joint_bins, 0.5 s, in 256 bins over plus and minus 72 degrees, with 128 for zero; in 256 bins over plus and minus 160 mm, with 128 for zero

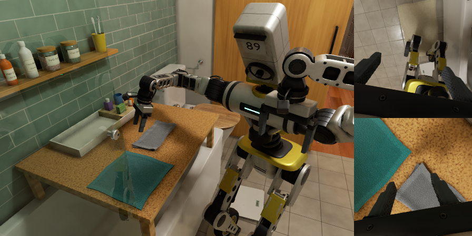R joints 119 104 -105 126 -101 91 34, 331 -452 125, 30 -12 -95, -24 -97 5, 63. L joints 154 49 -107 121 -39 98 -111, 259 176 315, 0 0 -100, 0 -100 0, 110. Torso joints 307. Base. Camera 816 389 689, -57 -66 -49, -74 67 -4

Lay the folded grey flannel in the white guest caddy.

123 126 109 150 82 128 202 145 128 128 128 128 128 128 128 255 128 128 128 128
